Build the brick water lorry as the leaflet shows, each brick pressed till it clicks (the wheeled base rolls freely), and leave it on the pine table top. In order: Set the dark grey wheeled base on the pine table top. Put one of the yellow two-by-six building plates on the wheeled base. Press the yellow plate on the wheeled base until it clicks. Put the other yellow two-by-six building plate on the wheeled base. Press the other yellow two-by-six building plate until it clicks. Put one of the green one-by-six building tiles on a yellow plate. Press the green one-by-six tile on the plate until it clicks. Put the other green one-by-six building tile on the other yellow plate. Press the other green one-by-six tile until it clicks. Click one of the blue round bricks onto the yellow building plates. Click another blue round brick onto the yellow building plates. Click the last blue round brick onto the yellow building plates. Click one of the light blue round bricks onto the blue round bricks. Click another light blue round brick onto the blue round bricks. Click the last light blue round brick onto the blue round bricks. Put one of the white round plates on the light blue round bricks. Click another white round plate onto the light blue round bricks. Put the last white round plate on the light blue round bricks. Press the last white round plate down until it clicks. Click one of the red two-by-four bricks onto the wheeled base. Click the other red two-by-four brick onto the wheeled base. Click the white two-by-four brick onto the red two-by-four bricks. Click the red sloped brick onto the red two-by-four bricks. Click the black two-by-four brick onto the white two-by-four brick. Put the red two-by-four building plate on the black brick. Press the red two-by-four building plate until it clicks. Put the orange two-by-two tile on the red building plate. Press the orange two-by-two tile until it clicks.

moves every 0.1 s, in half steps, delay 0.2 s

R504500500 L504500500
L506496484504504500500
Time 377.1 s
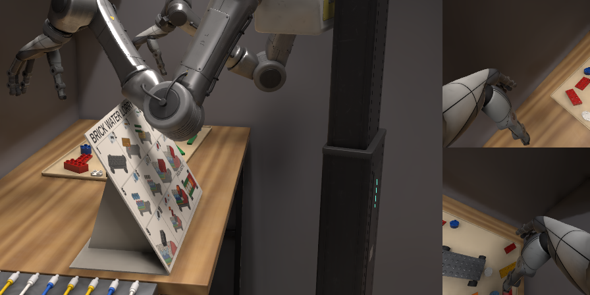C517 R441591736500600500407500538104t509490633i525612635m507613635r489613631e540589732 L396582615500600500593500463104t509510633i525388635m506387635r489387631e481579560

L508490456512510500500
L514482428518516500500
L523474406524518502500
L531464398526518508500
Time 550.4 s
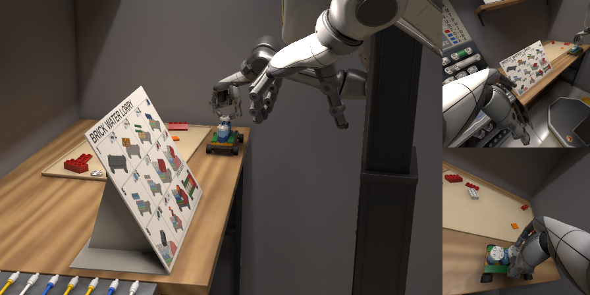C517 R504619706495600496416498554014t516529622i518569624m507549568r489546561e612586669 L531559482515594530590500456104t509510633i525388635m506387635r489387631e612545501

Rt500508498i502491496
Rt500508498
Rt500508498
R503508500500494500500t499508498
R498514499503486500500t500508498i501492497
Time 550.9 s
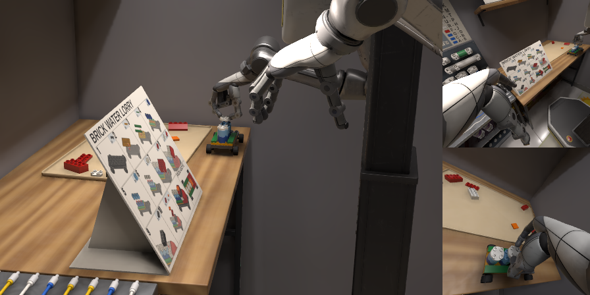C517 R503619706495600496416498553014t516529622i518568623m507549568r489546561e612586669 L531559482515594530590500456104t509510633i525388635m506387635r489387631e612545501

R500516500503486500500t500508498
R502514501t500508498
R503510500t499508498
R503506500t499508498
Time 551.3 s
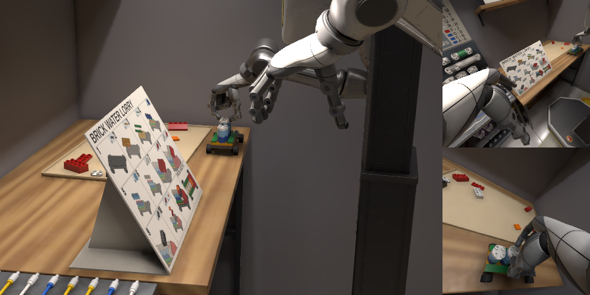C517 R503621706496600497412498547014t516528622i518568623m507549568r489546561e613585672 L531559482515594530590500456104t509510633i525388635m506387635r489387631e612545501

R503506500t499508498
Rt499508498
Rt499508498
R503502503t499508498
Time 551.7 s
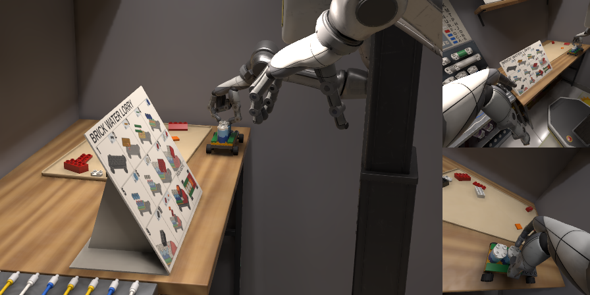C517 R503622705496600497412498547014t516528622i518568623m507549568r489546561e613585672 L531559482515594530590500456104t509510633i525388635m506387635r489387631e612545501

Rt499509498
Rt499509498
R503502500t499509498
R501502498t499508498
R501504498t499508498
R503506500t499508497
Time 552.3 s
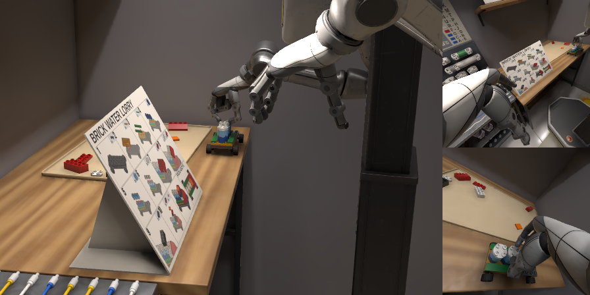C517 R503622706496600497412498547014t516529623i518568624m507549568r489546561e613585672 L531559482515594530590500456104t509510633i525388635m506387635r489387631e612545501

R503508500t499508497
R502508501t499508498
Rt499508498
R504504501t499509498
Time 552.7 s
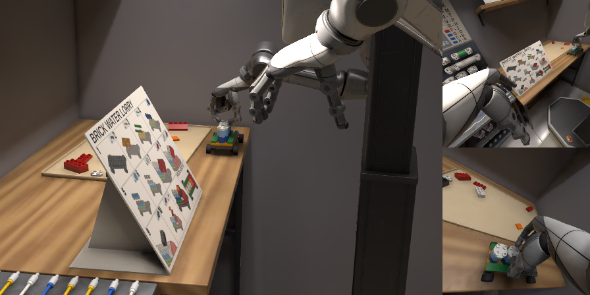C517 R503623705496600497412498547014t516528622i518568624m507549568r489546561e613585671 L531559482515594530590500456104t509510633i525388635m506387635r489387631e612545501

R507504501t499509498
R504504501t499508498
Rt499508498
R502504501t499508498
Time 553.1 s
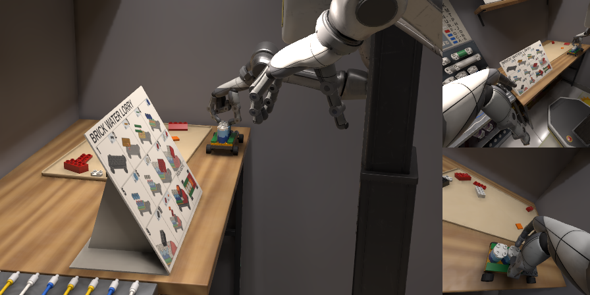C517 R503623705495600497412498547014t516529622i518568624m507549568r489546561e613585671 L531559482515594530590500456104t509510633i525388635m506387635r489387631e612545501

Rt499508498
Rt499508498
Rt499508498
R503508503t500510497i502490495
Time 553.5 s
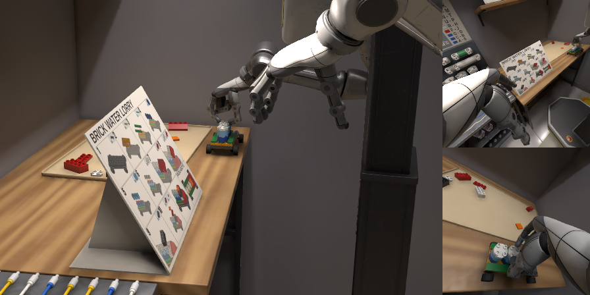C517 R503623705496600497412498547014t516529622i518568624m507549568r489546561e613585671 L531559482515594530590500456104t509510633i525388635m506387635r489387631e612545501

R503514503t500512497i502488495
R502520501t500512497
R503524500t500513497
R504522501t500513497
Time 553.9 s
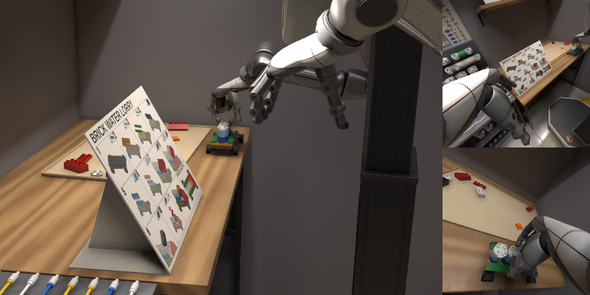C517 R503623705495600497412498547014t516528622i519568623m507549568r489546561e613585671 L531559482515594530590500456104t509510633i525388635m506387635r489387631e612545501

R504522501t501513497i502489496
Rt501511498i501490497
hold
hold
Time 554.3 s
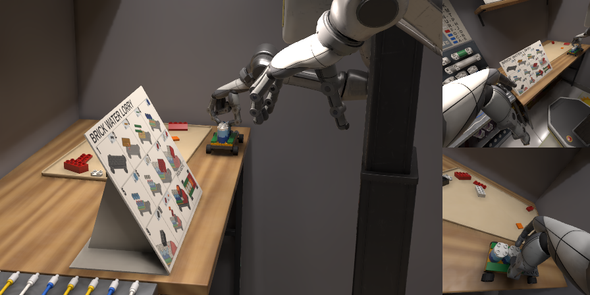C517 R503624705495600497412497547014t516528621i519568623m507549568r489546561e613585671 L531559482515594530590500456104t509510633i525388635m506387635r489387631e612545501

R504514501t501508499i501494498
R504508501498500499500t500502500i500498500
R504504501t500499500i500501500
R504498501
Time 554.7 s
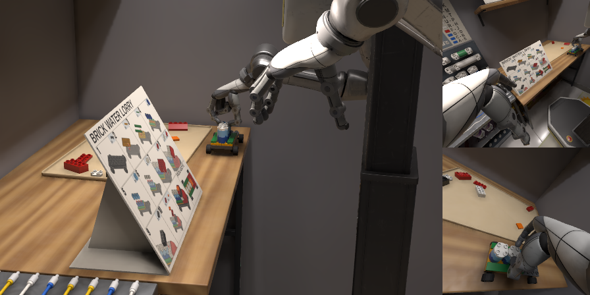C517 R503624705495600497412497547015t516528621i518568623m507549568r489546561e613585671 L531559482515594530590500456104t509510633i525388635m506387635r489387631e612545501

Rt500498500i500502500
R503498503
Rt499495500i499507500m500499505r500498504
R502502501t499494501i499509501m500499506r500497507
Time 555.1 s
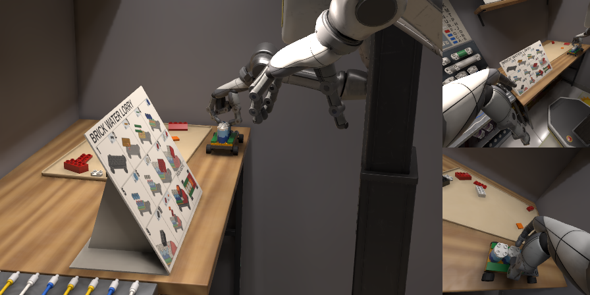C517 R503624705496600496412498547016t516527621i518569623m507549568r489546561e613585671 L531559482515594530590500456104t509510633i525388635m506387635r489387631e612545501

Rt499496501m500500506r500497507
Rt500499501m500500506r500499506
R504494501t500501500m500499506r500500504
R503480503m500499505
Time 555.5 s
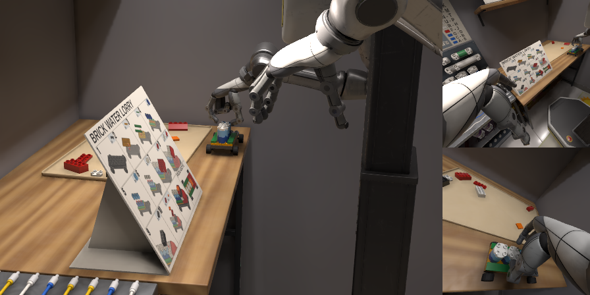C517 R503624705496600496412498547025t515521622i517578623m507548573r489543567e613585671 L531559482515594530590500456104t509510633i525388635m506387635r489387631e612545501

R488472492500494500500
R463472473502482501500
R437480453504470501500
R418492439507458501500
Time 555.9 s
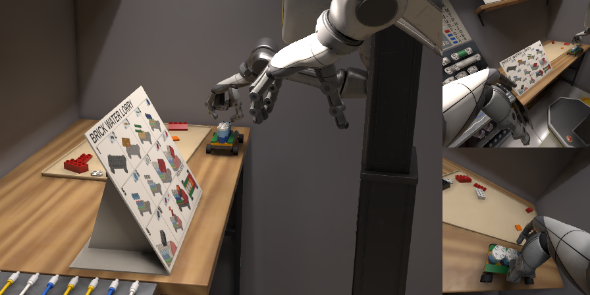C517 R502620704496600496411498545024t515522622i517579624m507547580r489543571e612585673 L531559482515594530590500456104t509510633i525388635m506387635r489387631e612545501

R406504431507452501500
R405514427504450501500
R403518425504450501500
R403522428506450502500
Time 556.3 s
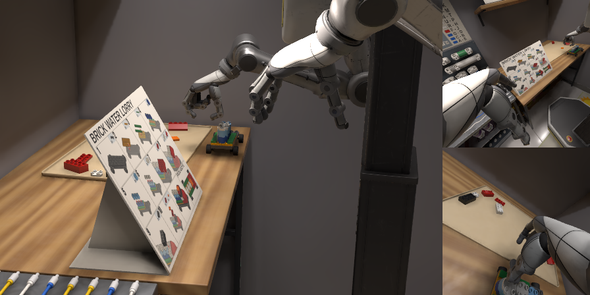C517 R485617692496600500402496518024t515522622i517579624m507547580r489543571e599589682 L531559482515594530590500456104t509510633i525388635m506387635r489387631e612545501

R403522428506450502500
R405522427506450502500
R405522427506450502500
R405524430506450502500
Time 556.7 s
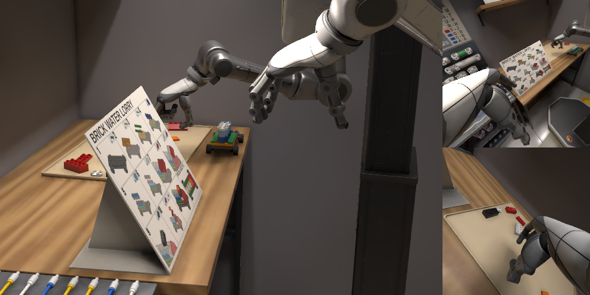C517 R464621676495600504402496481024t515522622i517579624m507547580r489543571e577591692 L531559482515594530590500456104t509510633i525388635m506387635r489387631e612545501

R405522430505450504500
R403522428503450503500
R408520429504452501500
R411520432506452502500
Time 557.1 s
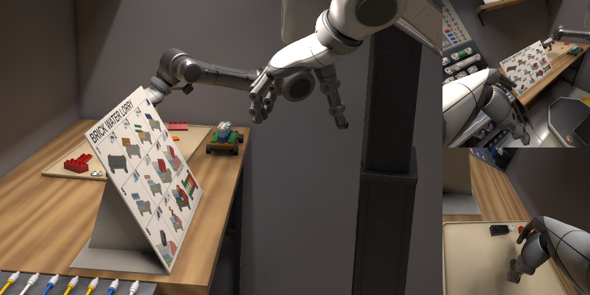C517 R442626660493599507416498446024t515522622i517579624m507547580r489543571e551588698 L531559482515594530590500456104t509510633i525388635m506387635r489387631e612545501

R427524444503462503500
R452528463500476503500
R477526480499488502500
hold
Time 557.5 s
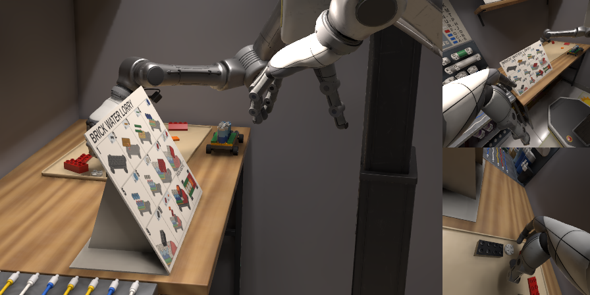C517 R423631646490599509438501422024t515522622i517579624m507547580r489543571e525580696 L531559482515594530590500456104t509510633i525388635m506387635r489387631e612545501

hold
hold
R502502501
hold
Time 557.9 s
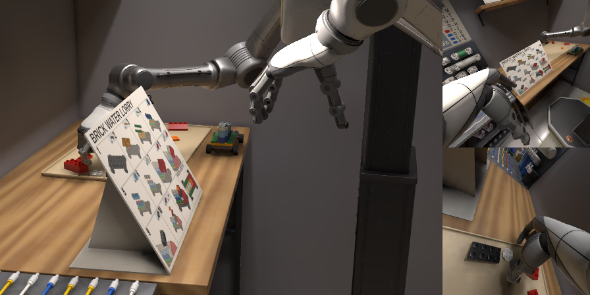C517 R420634644489599508442500418024t515522622i517579624m507547580r489543571e521578694 L531559482515594530590500456104t509510633i525388635m506387635r489387631e612545501

hold
hold
hold
hold
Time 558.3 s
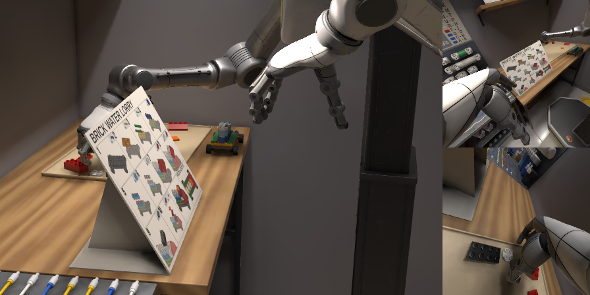C517 R420635644489599508442500419024t515522622i517579624m507547580r489543571e521578694 L531559482515594530590500456104t509510633i525388635m506387635r489387631e612545501

R504514501
R504528501
R504534501
R503534503
R504526501
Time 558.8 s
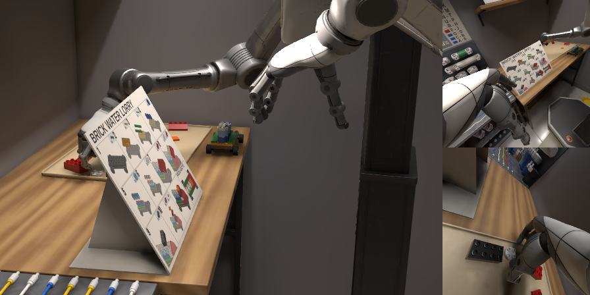C517 R420638644489599508442500419024t515522622i517579624m507547580r489543571e521578694 L531559482515594530590500456104t509510633i525388635m506387635r489387631e612545501

R503516500
R504512501i499502501
hold
Ri499503502
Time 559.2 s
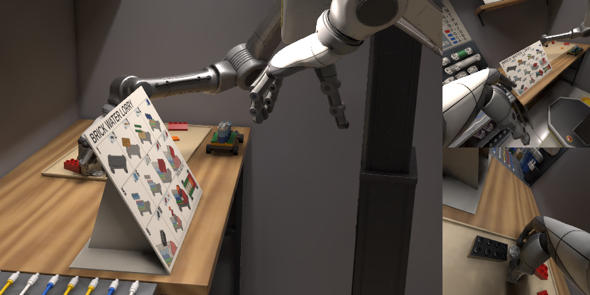C517 R420642644488599507442499419024t515522622i517577622m507547580r489543571e521579692 L531559482515594530590500456104t509510633i525388635m506387635r489387631e612545501

hold
Rt500502500i499501502
Rt501505500i500497501
hold
Rt501505500i500497501
Rt501505500i501497501
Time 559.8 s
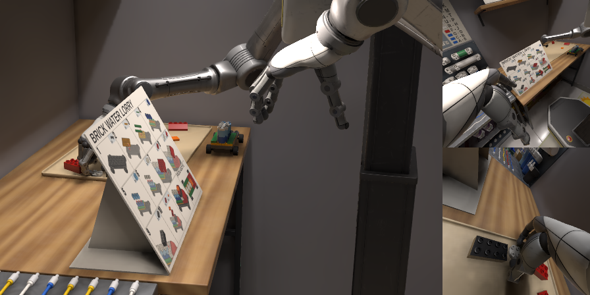C517 R420642644488599507442499419022t515524622i517576623m507547580r489543571e521579692 L531559482515594530590500456104t509510633i525388635m506387635r489387631e612545501

R504504501i500497501
Rt500499500i500499501
Rt500502499i500499499
Rt500505499i500497499m500500498r500501498
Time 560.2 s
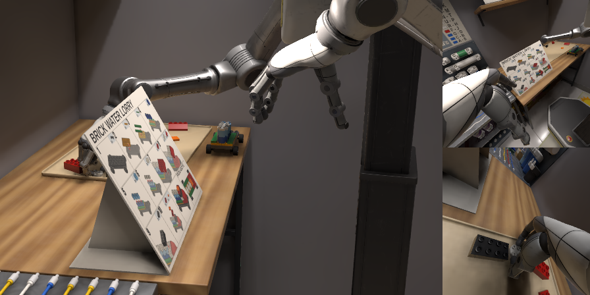C517 R420643644489599507442499419015t516528622i518572623m507547580r489543571e521579692 L531559482515594530590500456104t509510633i525388635m506387635r489387631e612545501

Rt500505499m500500496r500500497
Rt500505499r500500497
Rt500505499i500497499m500500497r500500497
Rt500504499m500500497r500501497
Rt500504499m500500497
R504496501
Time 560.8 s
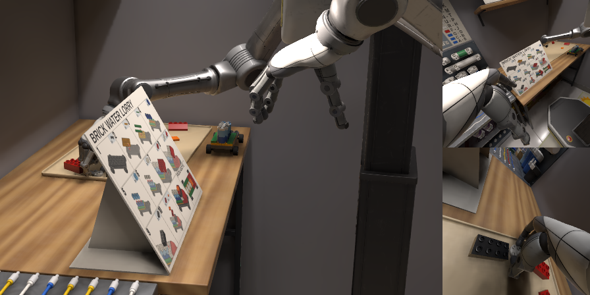C517 R420643644489599508442500419013t516530622i518571623m507547576r489543567e521579692 L531559482515594530590500456104t509510633i525388635m506387635r489387631e612545501

R504484501500502500500
R503466503500506500500r500501499
R510450506499512502500t500503500m500500499r500501498e498502496
R536446526496526502500t500502500i500498500e534516503
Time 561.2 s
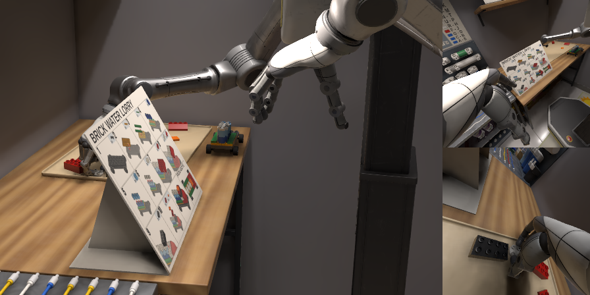C517 R420642644489599508442500419013t516530621i518571623m507547573r489544565e521579692 L531559482515594530590500456104t509510633i525388635m506387635r489387631e612545501

R563450550494538500500t500503500i501497500e566528510
R585462570493544499500t500504499i501496499m500501499r500500499e590532510
R597476577493548499500t500504499i501495498m500501498r500500498
R600482580493550499500t500505499m500501497r500501498
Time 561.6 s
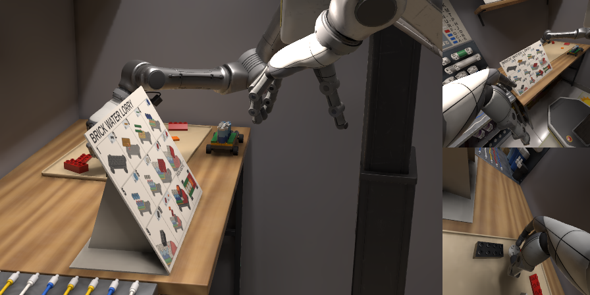C517 R426630649490599507428498431012t516531622i518571623m507547572r489545563e533583695 L531559482515594530590500456104t509510633i525388635m506387635r489387631e612545501

R599484582494548498500t500506498i501494497
R599484582494548498500t500507498m500500498r500501499
R602484581494550498500t501508498i501492498
R602484581494550498500t501508498
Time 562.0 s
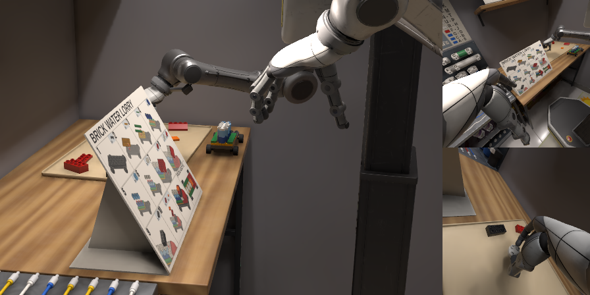C517 R447625666492600504408495460013t516531622i518571623m507548569r489546561e559590695 L531559482515594530590500456104t509510633i525388635m506387635r489387631e612545501

R602484581493548499500
R600484583493548499500
R600484583494548498500
R602488581494550498500
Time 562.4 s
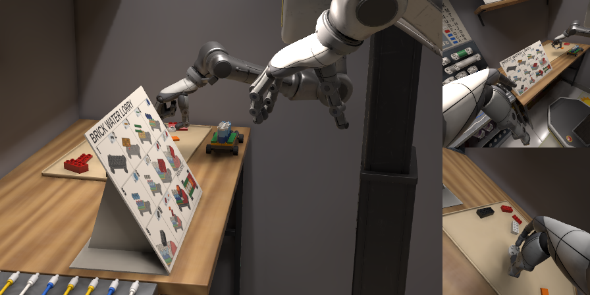C517 R468621683494600501400494495012t516531622i518571624m507548568r489547561e583591690 L531559482515594530590500456104t509510633i525388635m506387635r489387631e612545501

R602494581494550498500
R600498580494548498500
R594504575494542498500
R573512559497530497500
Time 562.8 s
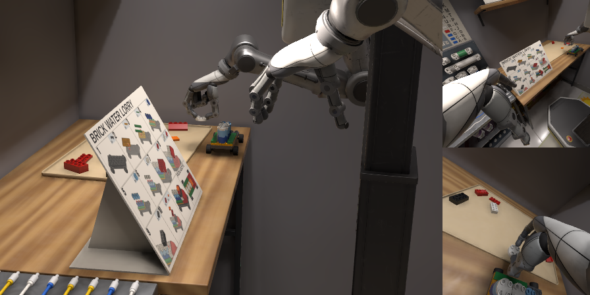C517 R489617700494600497405495532012t516531622i518571624m507548568r489547561e603588682 L531559482515594530590500456104t509510633i525388635m506387635r489387631e612545501

R549518541498518499500
R527514521
Rt500505499i501494498r500500499
R503504503t500503499i501496498m500500501r500499500
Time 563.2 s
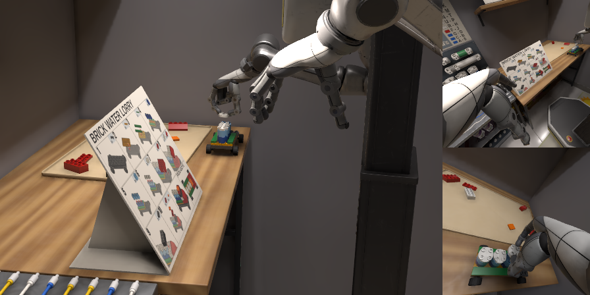C517 R504619712494600495415498552012t516531622i518571624m507548568r489547561e613584676 L531559482515594530590500456104t509510633i525388635m506387635r489387631e612545501

Rt500503499m500500502r500499502
Rt500503499m500499503
Rr500499503
hold
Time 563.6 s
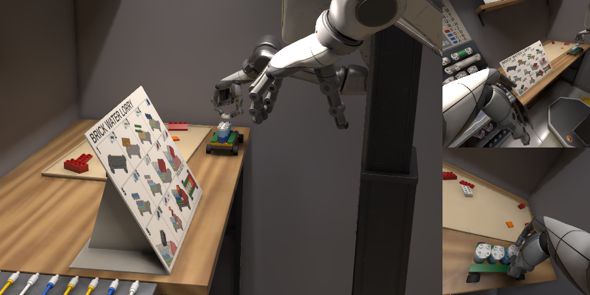C517 R505619713494600495415498553012t516531622i518570623m507548569r489546561e614584676 L531559482515594530590500456104t509510633i525388635m506387635r489387631e612545501

hold
hold
R503504503
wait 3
R502502501504494495500
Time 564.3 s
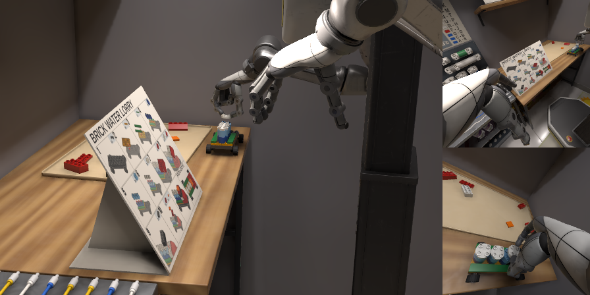C517 R505620713495600495415498553012t516530622i518570623m507547571r489545564e614584676 L531559482515594530590500456104t509510633i525388635m506387635r489387631e612545501

R500504500508488491500
R498508499509486489500
R500512497508488491500
R501512498505492494500
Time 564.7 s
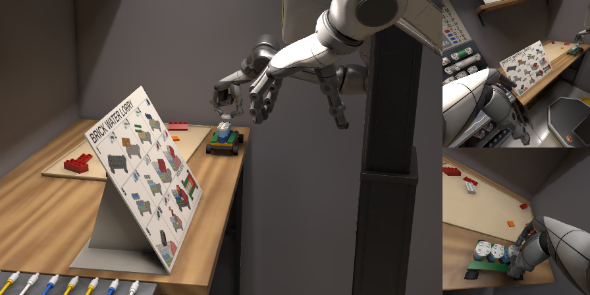C517 R505620713499600499412500548012t516530622i518570623m507547571r489545564e614584678 L531559482515594530590500456104t509510633i525388635m506387635r489387631e612545501

R503512500
hold
R504508501
hold
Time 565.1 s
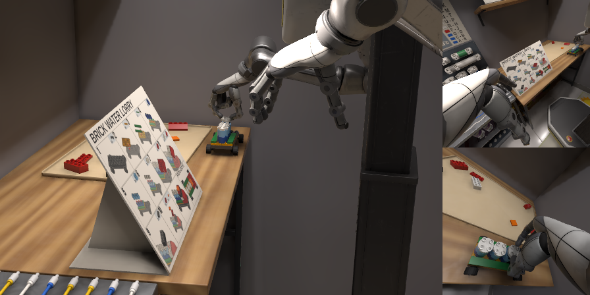C517 R505622713503600502410501544012t516530622i518570623m507547571r489545564e613584681 L531559482515594530590500456104t509510633i525388635m506387635r489387631e612545501

R502504501
hold
hold
R503502500
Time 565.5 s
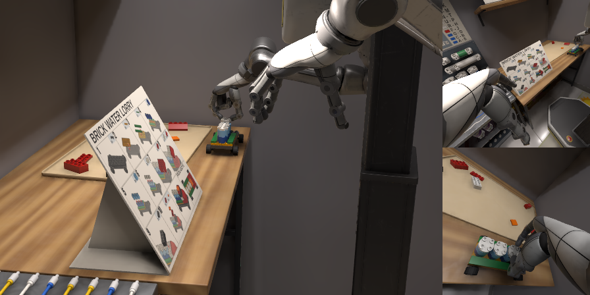C517 R505622713503600502410501544012t516530622i518570623m507547571r489545564e613584681 L531559482515594530590500456104t509510633i525388635m506387635r489387631e612545501

R503504497
R503506497
R503508500
R502508504
R502506504t501504499i500497499m500500501
